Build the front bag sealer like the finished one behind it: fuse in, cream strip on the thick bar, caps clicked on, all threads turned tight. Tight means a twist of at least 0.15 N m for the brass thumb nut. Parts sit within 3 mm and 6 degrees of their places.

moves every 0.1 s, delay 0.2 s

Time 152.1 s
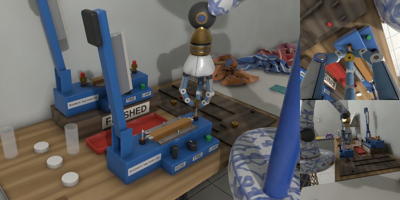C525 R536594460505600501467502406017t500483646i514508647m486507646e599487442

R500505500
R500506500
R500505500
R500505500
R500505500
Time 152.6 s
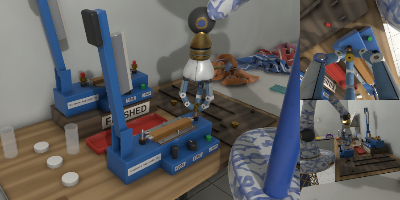C525 R536598460505600501467502406017t500483646i514508647m486507646e598488445

R500505500
R500505500
R501505500
R501505500
R500503499
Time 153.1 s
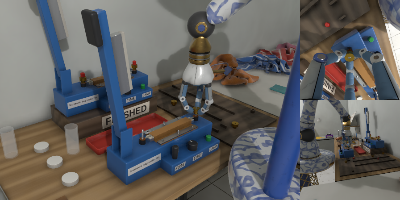C525 R536601460505600501467502406017t500483646i514508647m486507646e597489447

Rt500508496i493492495m508495496
Rt500508497i494493496m506496497
Rt500509496i493493496m507495496
Rt500506498i496495498m504497498
Rt500502499i498498499m502499499
Rt500499500i500500499m500501500
Ri501501500m499501500
Rt500499500i502501500m499501500
Rt500498500i502501500m498501500
R500500501t500495500i505503500m495503500
Rt500493500i507504500m494504500
Rt500496500
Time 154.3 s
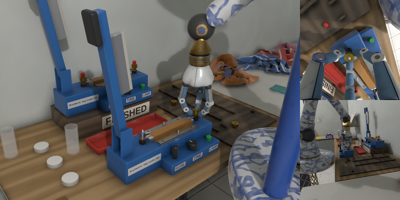C525 R536602460505600501467502406022t500480647i516509647m484509646e596489447

hold
Ri501501500
R501499500500500502500
R500498500500500504500
R493498496499500504500
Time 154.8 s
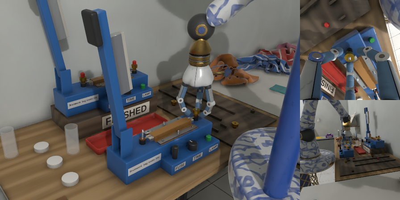C525 R536602460505600501467502406035t500474647i522513647m478512647e596489448

R487499491
R498500488500500500500
R515499488t500502499
R522499495t500506498
R518500507t500508497
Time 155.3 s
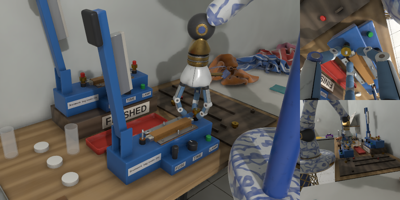C525 R533601457500600500467500406038t500469648i522513647m478512647e597489446

R509501520t500504499
R502500525t500500501
R493500521t500499501m500496500
R485501512m502490499
R479500499m502494499
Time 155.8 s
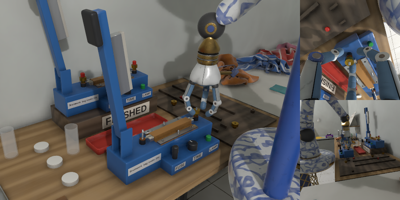C525 R540601462500600500467500405039t500475646i522513647m476522648e601488445

R478500488m501498500
R486500483i496502500
R497500481i490503499m500501500
R512499482i493501499
R521499486i498500499
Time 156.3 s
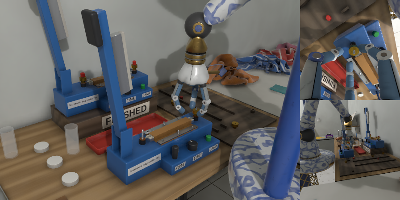C525 R531601460500600500467500406038t500474647i527513648m478512647e596490449

R523500495
R517500507t500507498
R509500520
R502500526t500501500
R493500521m500496499
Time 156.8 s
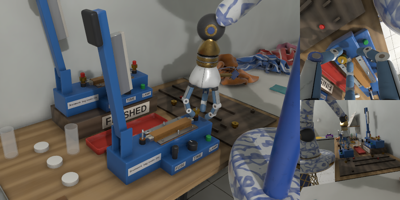C525 R540601457500600500467500406036t500474647i522513646m478513647e600487441

R485501512t500499500m504492498
R479500498m503494499
R478500488m500497500
R486500483i496502500m499499500
R497500481
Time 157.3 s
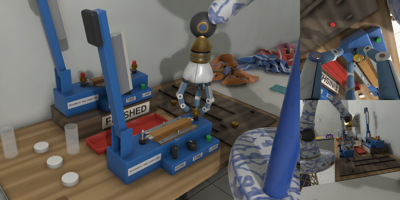C525 R535601464501600500467500406037t500474647i527509647m478514646e598490450

R512499482i493501499
R521499486i497501499
R523500495t500505499i499501500
R517500507t500508498
R509500520t500504499i501500500
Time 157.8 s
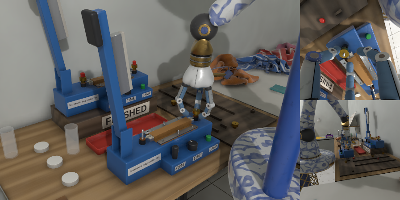C525 R536601456500600500467500406039t500468648i522513647m477513646e598487443

R502500526t500501500
R492500521t500499500m500496500
R485501512m504492499
R479500498t500499500m503494499
R478500488m501498499
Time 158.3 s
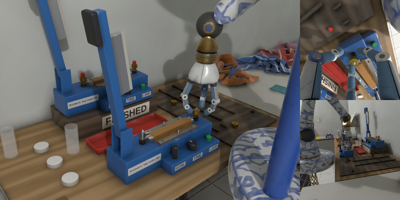C525 R539601464500600500467500405038t500475646i522513646m475517647e601489447

R486500483i496502500m500499500
R497500481i490503499
R512499482i493501499
R521499486i498500499
R523500495
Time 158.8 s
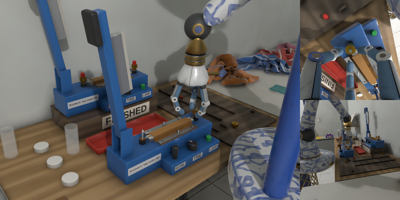C525 R532601458500600500467500406036t500474646i524513647m478513647e595490448

R517500507t500507498i501500500
R509500520
R501500525t500501500
R492500521m500496499
R485501512m502489498
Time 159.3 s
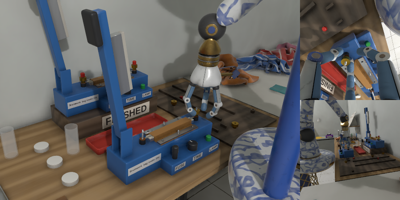C525 R540601459500600500467500406037t500474646i522513646m478518647e601487442

R480500498
R478500488m500498500
R486500483i496502500
R497500481i491500499
R512499482i494500499m500501500e508493485
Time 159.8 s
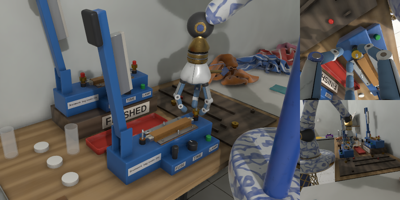C525 R533601462501600500467500406040t500474646i531511648m478512646e596491450

R521499487i498500499
R524500495
R518500506t500507498
R509500519
R502500525t500501500
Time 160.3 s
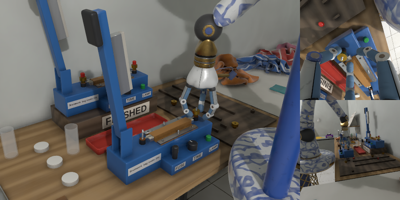C525 R538601456500600500467500406037t500472647i522513646m477513646e600487442

R500500519t500499501m500496500
R501501509t500499500m502489499
Rm506490498
Rm506491498
Rm507492497
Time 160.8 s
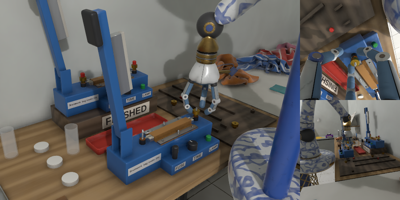C525 R540601464500600500467500406040t500474647i522513646m473518648e602489446

Rm507494497
R500500500m506498498
R492500502
R484499503m503501500
R479500497m499503501
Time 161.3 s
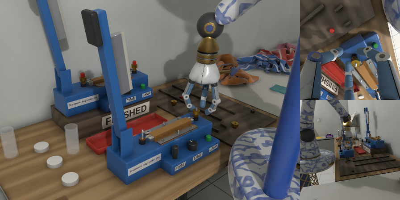C525 R540602464500600500467500406033t500474646i522513646m478508645e602489446

R478500489m497504501
R486500483i496502500m497504501
R497500481
R512500483i493502499
R521499486i497501500
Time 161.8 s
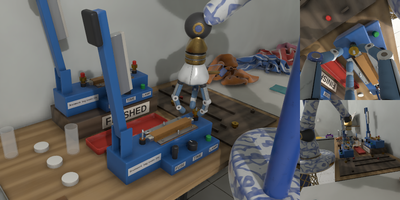C525 R531601460500600500467500406037t500474646i528512647m479512646e596491450

R522500495i499501500
R517500507t500507498
R509500520t500504499
R502500526t500501500
R493500521m500496500
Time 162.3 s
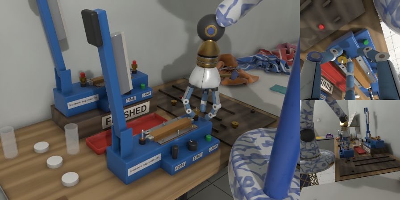C525 R540601457500600500467500406036t500473646i522513647m478513646e601487442

R485501512m502489499
R479500498
R477500488m501498499
R486500483i496502500
R498500481i491500498m500501500
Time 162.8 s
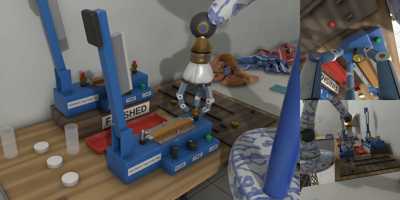C525 R535602464501600500467500406037t500475646i527510647m478513647e598491450

R512499482i494500499
R521499486i498501499
R523500495i500501500
R517500507t500508498
R509500520t500503499
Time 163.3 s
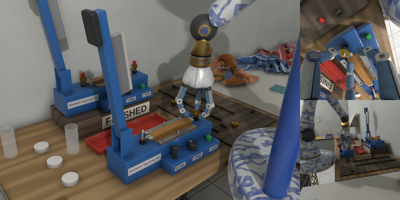C525 R536601456500600500467500406039t500468648i522513646m478513646e598488443

R502500526
R492500521t500499500m500496499
R485501512m503491499
R480500498m502493499
R478500488m500497500
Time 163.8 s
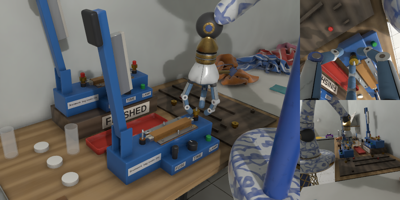C525 R539601464500600500467500406038t500475646i522513646m476518647e601489447

R485500483i496502500m499499500
R497500481i491501499
R512499483i494501499
R522499486i498501499
R523500495i500501500
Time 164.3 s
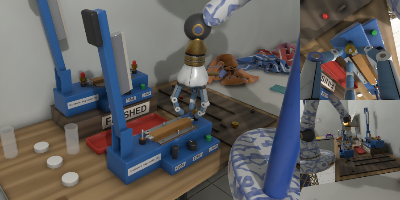C525 R532602458500600500467500406036t500474646i524512647m478513646e595490448

R517500507t500507499
R509500520
R502500525t500501500
R492500521m500496500
R485501513t500499500m504492499
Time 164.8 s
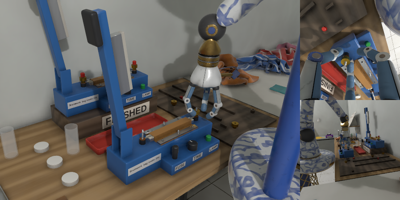C525 R540602459500600500467500406037t500475647i523513647m478518647e601487443

R479500498m503494499
R478500487m501497499
R486500483i496502500m500499500
R497500482i491501499
R512499482i494500499
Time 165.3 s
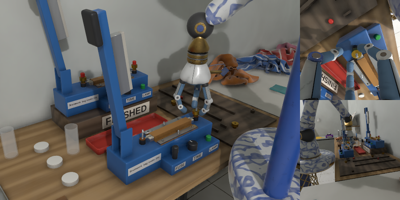C525 R533602462501600500467500406040t500474647i531510648m478513647e596491450

R521499486i498500499e513490480
R523500495e514493487
R518500506t500508498
R509500519
R501500526t500501500
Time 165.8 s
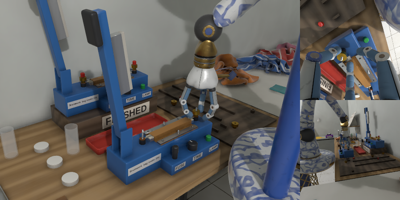C525 R538602456500600500467500406037t500472647i522513646m478513647e600487442

R493500522m499496499
R485501513t500499500m499489499
R479501500m502491498
R477500488m500496500
R485499482i497502500m499498500
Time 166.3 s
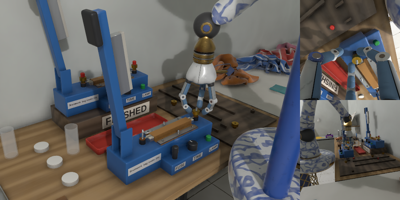C525 R537602465500600499467500406036t500474647i522513646m477516647e600490449

R496499480i491508500
R510500481i490506499
R520500487i496503499
R517501499i499501500
R504501513t500508498
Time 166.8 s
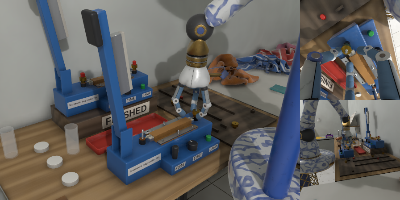C525 R533602457499600501468501405038t500470647i524512646m477512646e596489446

R498501515t500506499
R499500506t500502500
Rt500499500
hold
Rt500502500i498499500m502500500
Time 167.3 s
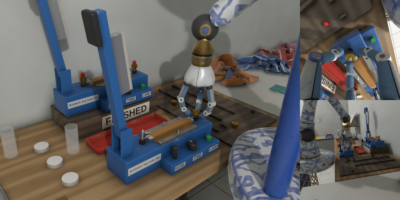C525 R536602460500600500467500406035t500476646i523513646m477512646e599489447

Rt500504500i496498500m504498500
Rt500504500i496498500
Rt500504500i496498500m504498500
Rt500504500i496498500m504498500
Rt500504500i496498500m504498500
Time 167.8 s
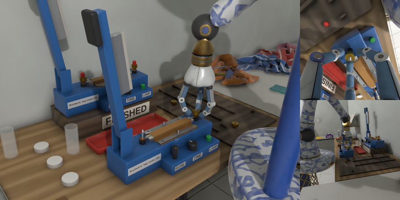C525 R536602460500600500467500406029t500478646i520511646m480511646e598489447

Rt500504500i496497500m504498500
Rt500504500i496497500m504498500
Rt500499500i496497500m500500499
Rt500505497i493496496m507496496
Rt500511494i487492492m514492492
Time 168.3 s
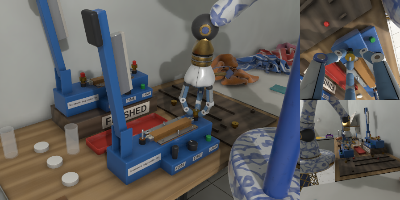C525 R536602460500600500467500406019t500482647i515509647m484509647e598489447

Rt500512494i486492491m515491492
R500499500500501500500t500511495m514492493
R500499500500507500500
R500499499500515500500
R500499499500519500500m513493493
R500499500500519500500
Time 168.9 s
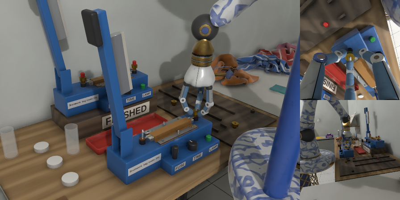C525 R536602460500600500463500407016t500483646i514507646m486508646e598489447

R500499500500519500500t500513494i483494491m513490492
R500499499500520500500t500511495i484496492m511489493
R500499500500519500500i484498492m510488493
R500499500500519500500t500511495i483498492m510487493
R500499500500520500500t500513494i481498491m512485491
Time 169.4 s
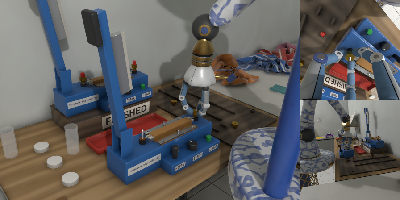C525 R536602460500600500432500427016t500484646i515504646m488510646e596487443

R500499500500519500500t500514493i479498489m513483489
R500499500500519500500t500515493i477498489m514482489
R500499500500519499500
R500499500500514499500m514481489
R500499500500509500500
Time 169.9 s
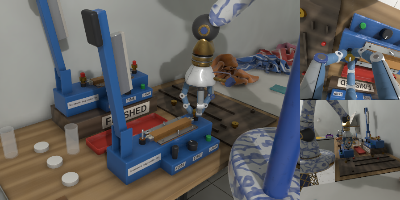C525 R536602460500600500410500456015t500484646i515504646m488511646e594486439

R500499500500507500500i477499488m514480488
R500499500500507500500
R500499501500507500500i476501488m513479488
R500499501500507500500
R500499501500507500500
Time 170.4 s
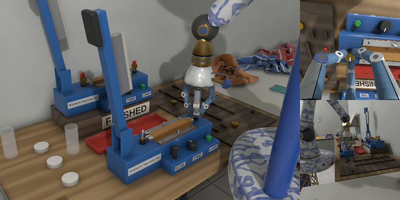C525 R536602460500600500403500474015t500484646i514504646m488511646e593486438

R500499501500507500500i476501488m513478488
R500499501500507500500
R500499501500507500500
R500500500500498500500i476503488m512477487
hold
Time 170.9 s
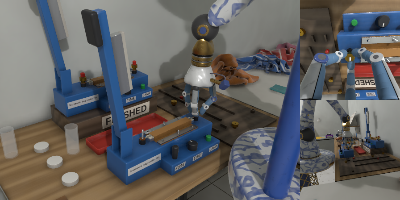C525 R536602460500600500401500486015t500485646i514505646m487511646e593486438

hold
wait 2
Rt500508497i486501495m509488494
Rt500501500i499500500m501499500
R500499501t500499500i501501500m499500500
Rt500499500m498500500
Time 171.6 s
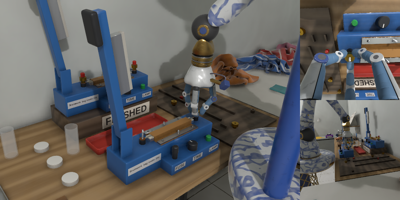C525 R536602460500600500401500484015t500484646i514505646m486509646e593486438

R500500500t500498499i500502499m498500499
Rt500498499i501502499m498501499
Rt500494500i505506500m495502500
Ri506507501
Rt500496501i504505501
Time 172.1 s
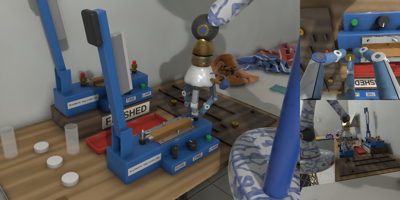C525 R536602460500600500401500485022t500481646i517506646m483511646e593486438

Rt500498500
Rm499500500
Rt500499500
R500493501
R499480503
R494474514500498500500
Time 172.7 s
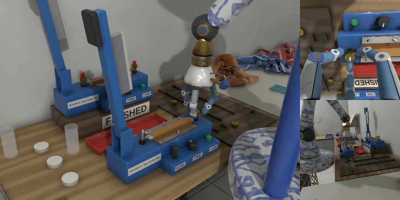C525 R536602460500600500401500485033t500475646i522512646m479513646e593486438

R484480533499495501500
R477489549498493502500
R475494554499491502500
R475495555500489502500
R475496555499489502500
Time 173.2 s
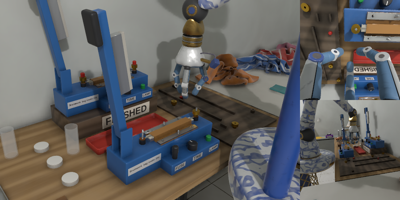C525 R528592476499600498403498477033t500475646i522512646m479513646e594488444

R474497556499488503500
R474497556500487503500
R474497556500487504500
R473500556500488504500
R475508555501489503500
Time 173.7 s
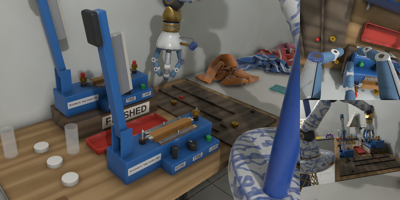C525 R514589506496600495411494455033t500475646i522512646m479513646e585505468

R476521550501489503500
R481535540501490503500
R488546524501493502500
R494544511501495502500
R498535505
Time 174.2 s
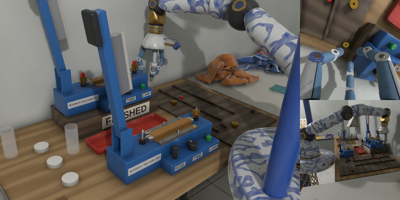C525 R502600532492599491422488438033t500475646i522512646m479513646e567533481

R499521501
R499509499
hold
hold
R499508499500499501500
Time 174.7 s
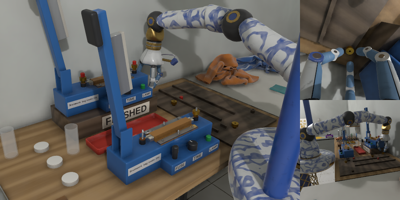C525 R500613533491599492424488436033t500475646i522512646m479513646e565542484

R498516499
R498517499
R499513499
R500507500
hold
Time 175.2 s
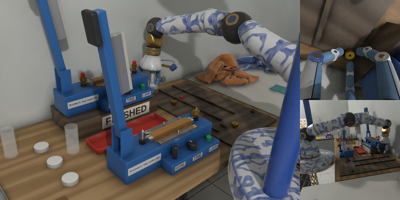C525 R500619533490599492425487435033t500475646i522512646m479513646e565544484

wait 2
Rt500505500i496498500m504497500
hold
Rt500505500i496498500
Rt500505500i496498500m504498500
Rt500505500i496498500m504498500
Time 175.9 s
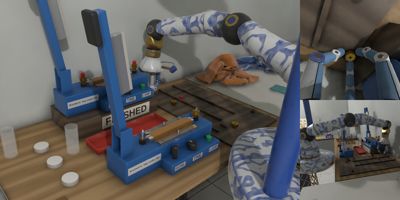C525 R500621533490599492425487435027t500479646i519511647m481511646e565545485

Rt500505500i496498500m504498500
Rt500501500i499499500m501499500
Rt500503498i495497497m505497497
Rt500506497i491494495m509494495
Rt500509496i489494494m511493494
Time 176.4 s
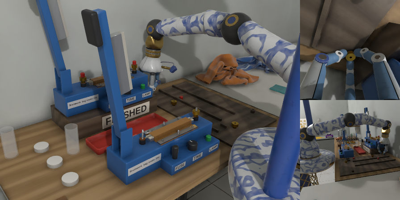C525 R500620533490599492425487435019t500484647i516509647m484510647e565545484

R500492500m510494495
R500479500
R500465499t500508496
R500453497
R500447492e502478493
